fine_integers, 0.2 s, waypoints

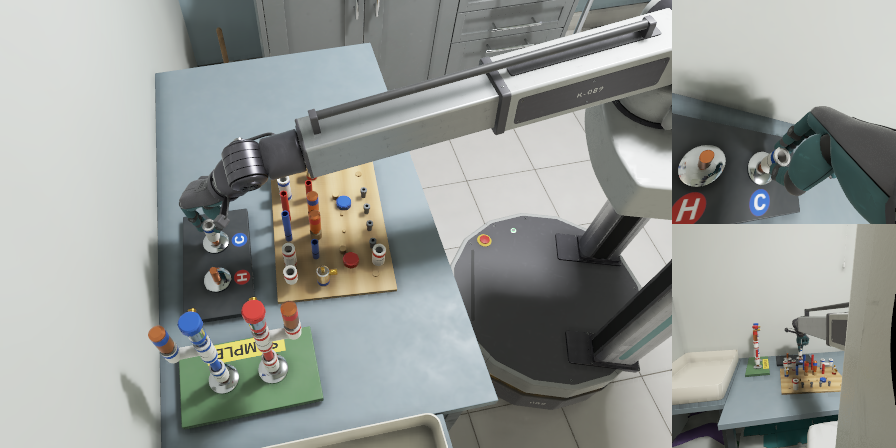R 881 287 906, -2 3 -100, 98 -18 -2, 17, tips 15 29 122, 23 61 123, 8 61 123, -8 29 64, -17 31 57. Base. Camera 535 835 1803, 9 -54 -84, -99 -13 -2
88144,28692,90642,-23883,-19921,-49,1698,1518,2906,12159,2296,6071,12250,761,6137,12295,-793,2868,6391,-1748,3107,5653,0,0,0

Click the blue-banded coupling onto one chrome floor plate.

88112,28618,89839,-23887,-19912,-58,166,1868,5606,10957,2151,4568,11750,554,4733,11591,-813,2874,6283,-1658,3106,5764,-10,62,0
